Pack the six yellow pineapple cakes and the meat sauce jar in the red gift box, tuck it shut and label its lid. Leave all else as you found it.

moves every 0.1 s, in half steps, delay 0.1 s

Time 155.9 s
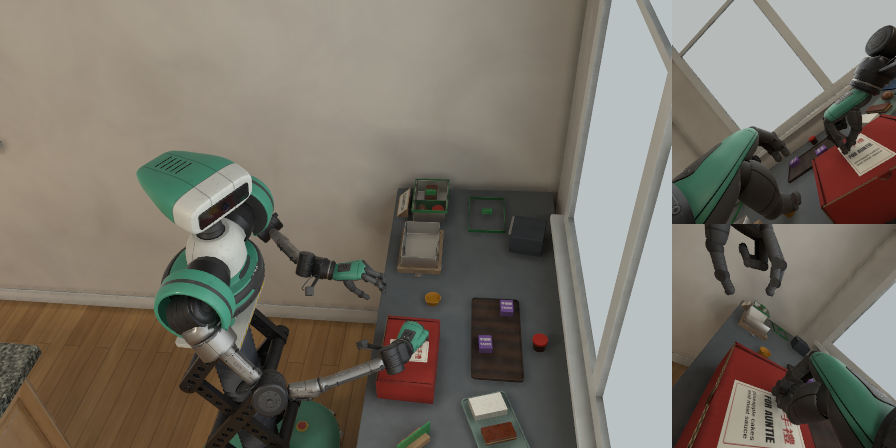C540 R517882562520590539540456580000t516546622i525551626m505548624r490542557l478541552e420854504 L493858592562578489423563514050t514486624i524421625m506421625r490460566l479461559e405855675

R499490498t499501499i499496498m500500501r500500502
R494472500t501511496i497491496m499495498
R465472507t502521491i496487494m499491495r500500499l500500499
R437490512m500491494r500501497l500501498
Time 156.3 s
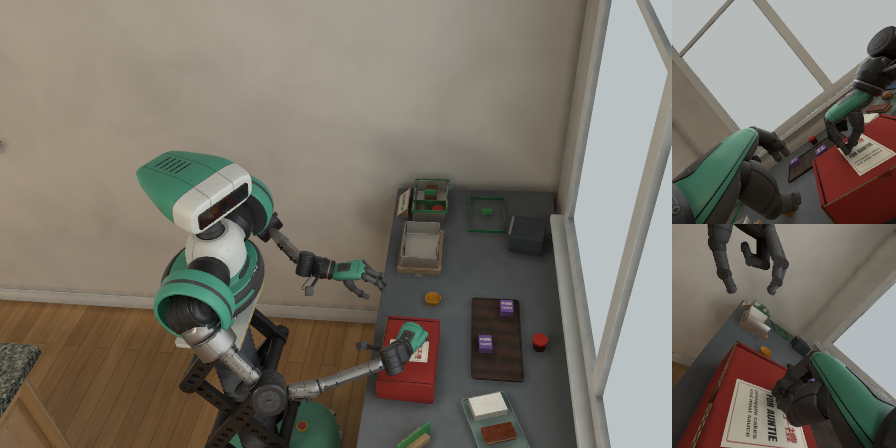C540 R517879562520590539540456580000t515547621i524550625m504546624r490542560l479541554e418854502 L493858592562578489423563514050t514486624i524421625m506421625r490460566l479461559e405855675

R442516510500498500500m501492495
R474530504r500501498l500501498 L497498499
R496530501t501514493r500501498
hold
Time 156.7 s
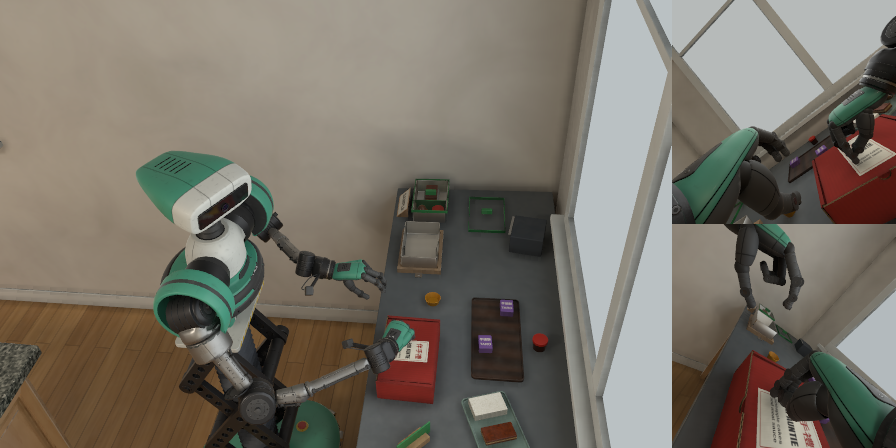C540 R508882563520590539540456581000t518552619i527548625m506543621r490543557l478542552e412857501 L492858592562578489424563514050t514486624i524421625m506421625r490460566l479461559e405855675

R502488499t499507496i495494497m499501501r499501498l500501498
R501468496t498499500i497498500m499504504r499501498
R498468475t497491503i499501501m499508506r500501498l500501498
R494488456t498491503r500499501l500499501
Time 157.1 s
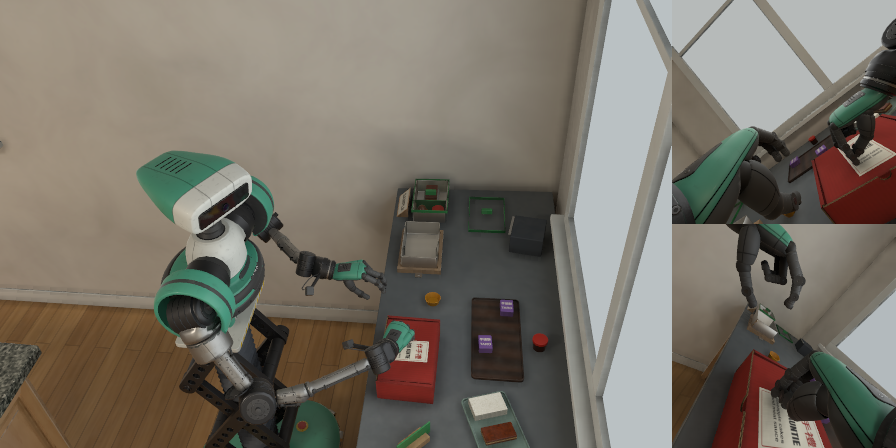C540 R508880563520590539540456581000t516552619i525550625m505541620r490544555l478543550e412857499 L493858592562578489423563514050t514486624i524421625m506421625r490460566l479461559e405855675

R494518462t497491502i499500500r500498503l501498503
R497532484i499499500r500498504l501498504
R499530498i500499500r500499503l501499503
Rt496492502i501500500r500500502l501499502
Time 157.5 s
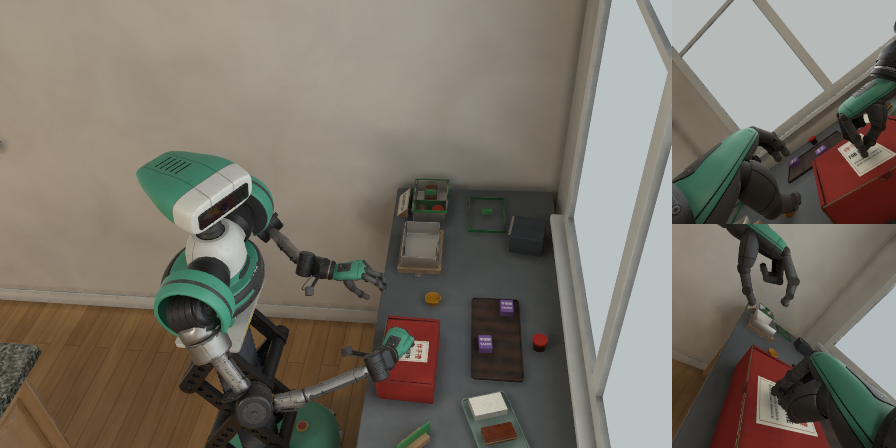C540 R507882557520590539540456581000t516550619i526551626m505540620r490542557l478541552e411857498 L493858592562578489424563514050t514486624i524421625m506421625r490460566l479461559e405855675

R501488502t496492502r500500502
R499470498i500501500
R497470478t496491501l500500501
R493488460t495491501m499509505
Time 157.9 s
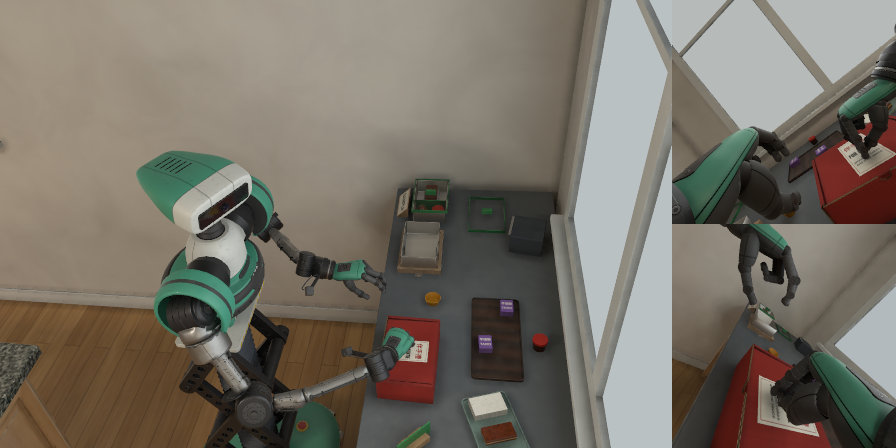C540 R507880557520590539540456581000t516549619i526550626m505540620r490542560l479540554e411856496 L493858592562578489423563514050t514486624i524421625m506421625r490460566l479461559e405855675

R493516466i501502501
R498532486m499510506
R500530500t495492502
R501514502i501503501
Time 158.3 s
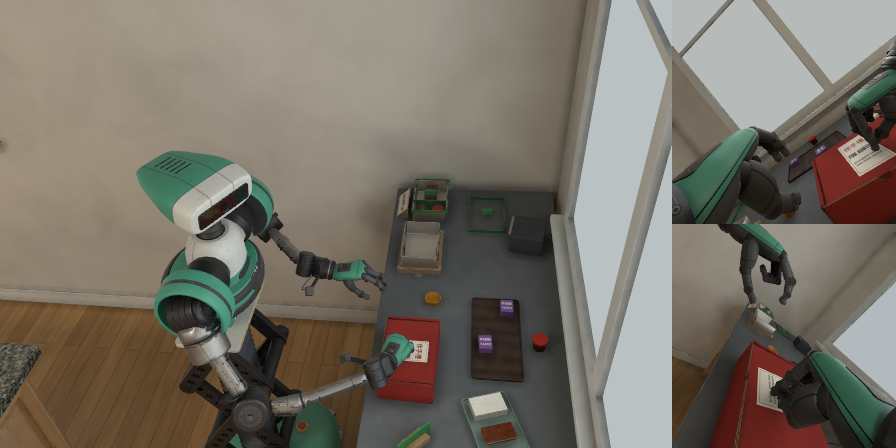C540 R506883551520590539540456581000t516548618i527550626m505539619r490542560l478540555e409857495 L493858592562578489424563514050t514486624i524421625m506421625r490460566l479461559e405855675

R500488500
R506468498
R538468494
R565488487i499499499m499506503
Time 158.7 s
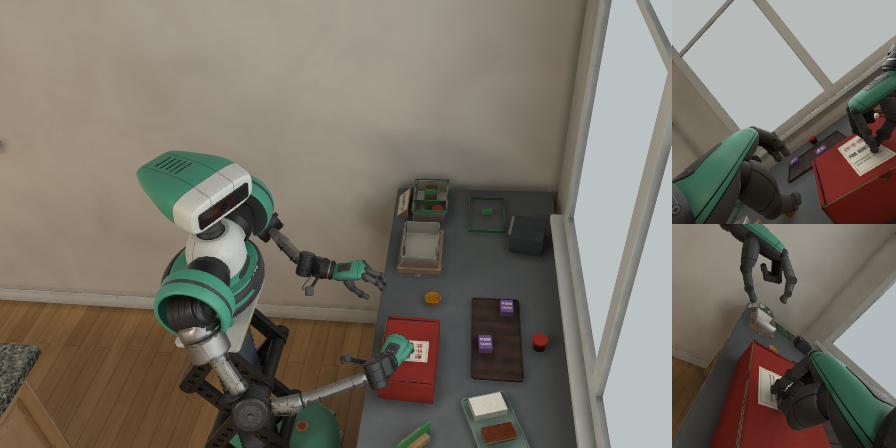C540 R507880551520590539540456581000t516545618i527553626m504545623r490542560l478540555e412855495 L493858592562578489423563514050t514486624i524421625m506421625r490460566l479461559e405855675

R554516491i499498500
R524532496i499498500
R502530499t499508497i497494499m499495498 L500500500
R497516499t498491501i499500500m500501501r500498506l501499505
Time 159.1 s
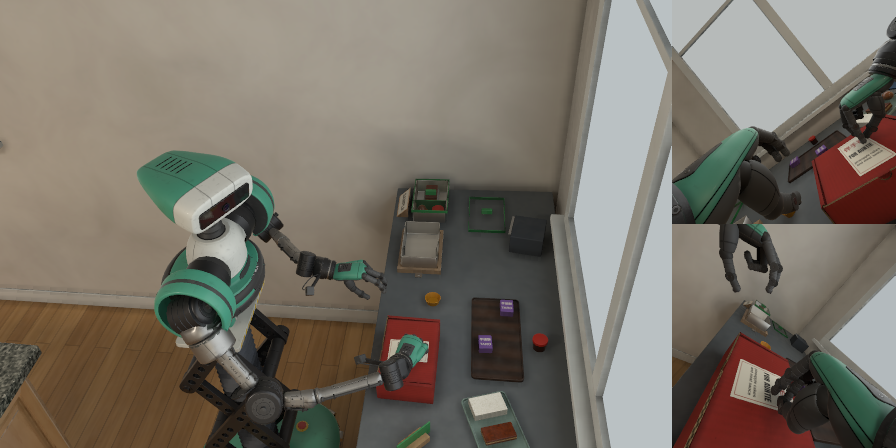C540 R516883550519590540540456581000t512541620i526551626m503549625r490542560l478540555e418853498 L493858592562578489423563514050t514486624i524421625m506421625r490460566l479461559e405855675

Rt498491502i499502501
R499514498i500503501r500499504
Rt500492502m501501500l500500501
Rt500493503m501501500
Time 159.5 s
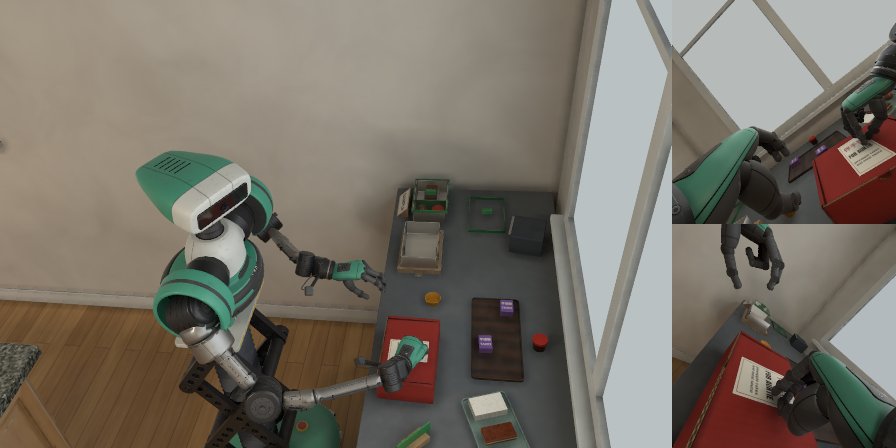C540 R516883550520589540539455580000t512539619i524550626m504550626r490540566l479539560e418853498 L493858592562578489424563514050t514486624i524421625m506421625r490460566l479461559e405855675

Rt501493503
R497500499t502489505i500512501m502514500
R496478501t503481506i500518501m501523500
R487454487t504472505i501521499m502522499
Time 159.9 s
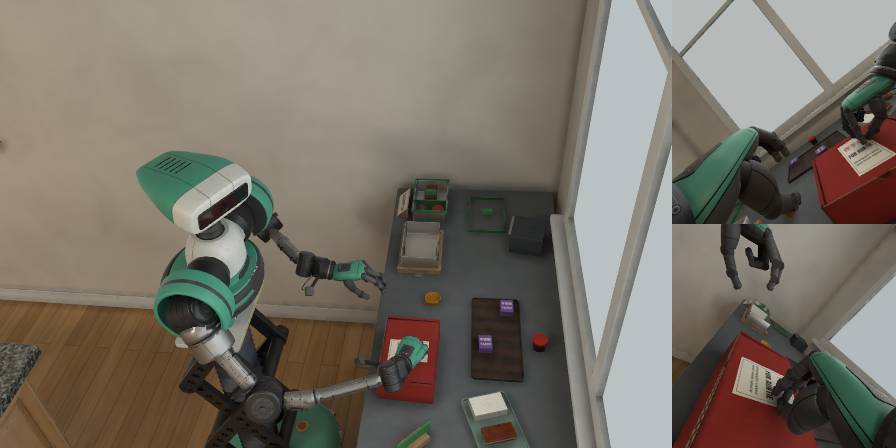C540 R515881550520590539540456581013t514533622i524559626m505563626r490540566l479539560e418853498 L493858592562578489423563514050t514486624i524421625m506421625r490460566l479461559e405855675

R469438464t504469502i500521499m501517500
R451436440t500488499
R437442428t498500499
R432446421503500501500m500501500
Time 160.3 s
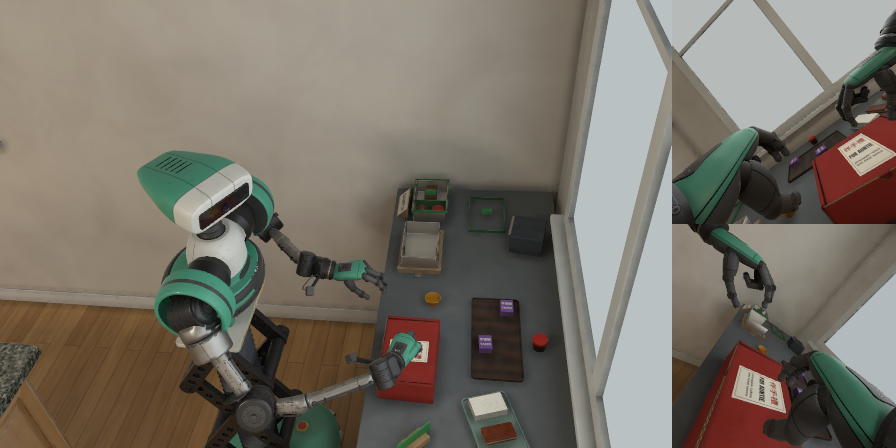C540 R509871542520590539540456581055t516509624i524579625m506579625r490540566l479539560e413853492 L493858592562578489423563514050t514486624i524421625m506421625r490460566l479461559e405855675

R434448420t500504500
R441456429
R452466444
R470478466
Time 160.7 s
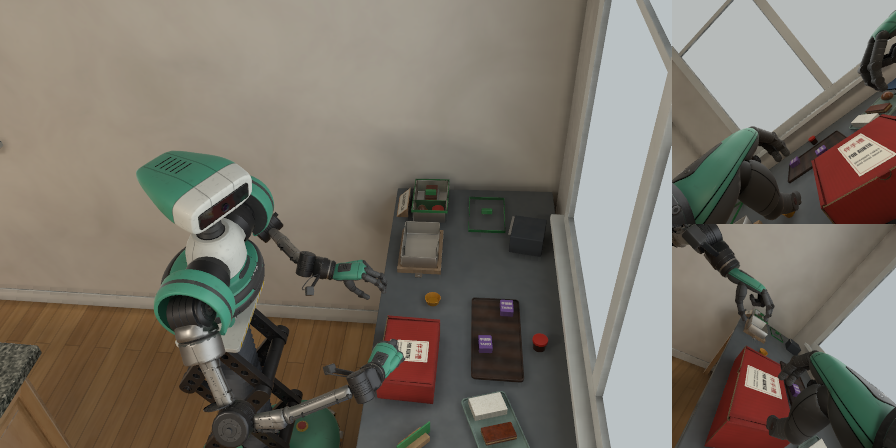C540 R495861526520590539540456580051t515514624i524580625m506580625r490540566l479539560e399851479 L493858592562578489423563514050t514486624i524421625m506421625r490460566l479461559e405855675

R487488485
hold
hold
R500500500
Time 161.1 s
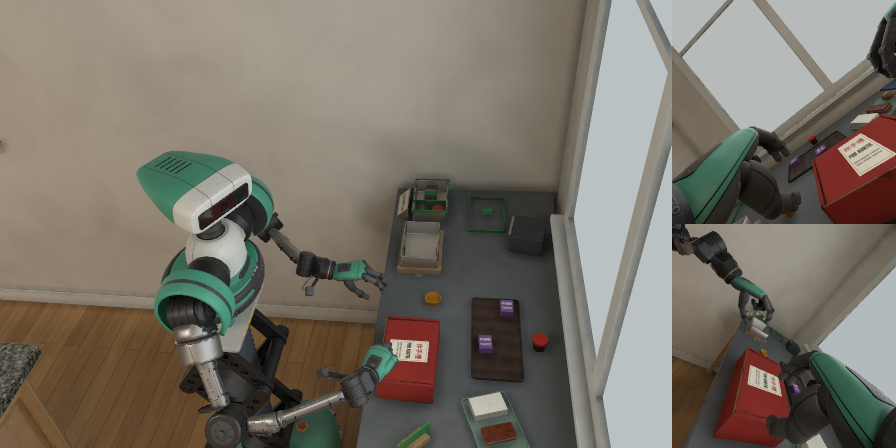C540 R493859524520590539540456581051t515514624i524580625m506580625r490540566l479539560e398850478 L493858592562578489423563514050t514486624i524421625m506421625r490460566l479461559e405855675

hold
hold
R500500500
hold
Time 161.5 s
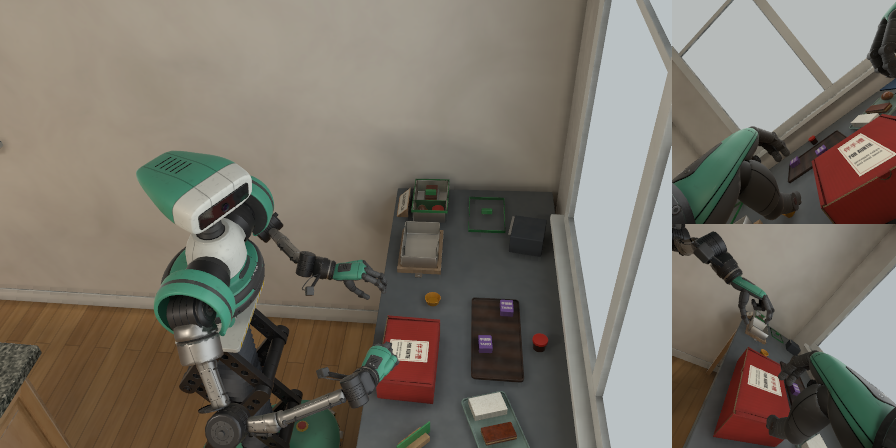C540 R493859524519590539540456581051t515514624i524580625m506580625r490540566l479539560e398850478 L493858592562578489423563514050t514486624i524421625m506421625r490460566l479461559e405855675

hold
hold
hold
hold
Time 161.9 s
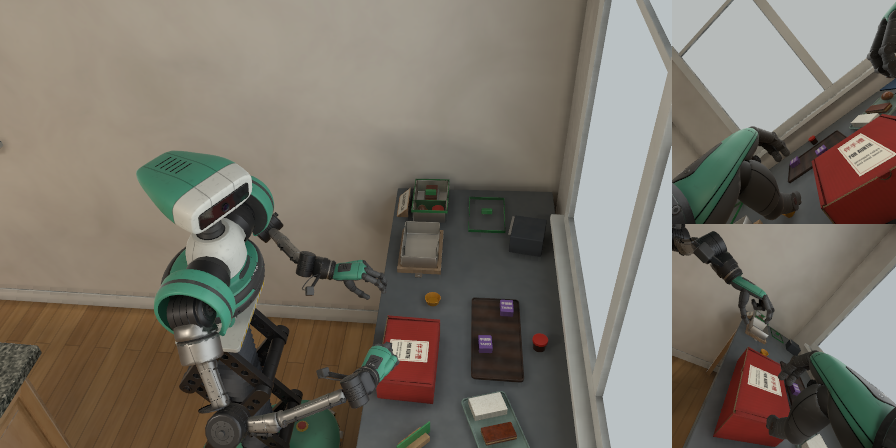C540 R493859524519590539540456581051t515514624i524580625m506580625r490540566l479539560e398850478 L493858592562578489423563514050t514486624i524421625m506421625r490460566l479461559e405855675

done
